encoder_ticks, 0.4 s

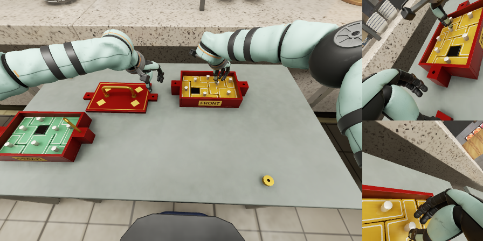R joints 114 30 -113 61 -123 86 -97, 690 -130 64, 0 0 -100, 66 -75 0, 17, tips 12 25 105, 20 54 106, 5 55 106. L joints 91 60 -73 98 87 -63 55, 615 123 98, -1 0 -100, -88 48 0, 47, tips 13 -10 105, 20 -69 106, 5 -70 105. Torso joints 154. Base. Camera 203 6 473, 56 3 -83, 4 -100 -1
3346,2387,766,2743,650,3029,939,17,12,25,105,20,54,106,5,55,106,3086,2727,1217,3162,3037,1326,2668,47,13,-10,105,20,-69,106,5,-70,105,154,0,0,2048

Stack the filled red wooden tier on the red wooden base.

3358,2597,781,2965,609,2827,834,44,12,10,105,20,69,106,5,68,106,3158,2520,1155,2978,2946,1171,3055,48,13,-9,105,20,-69,106,5,-70,105,154,0,0,2048
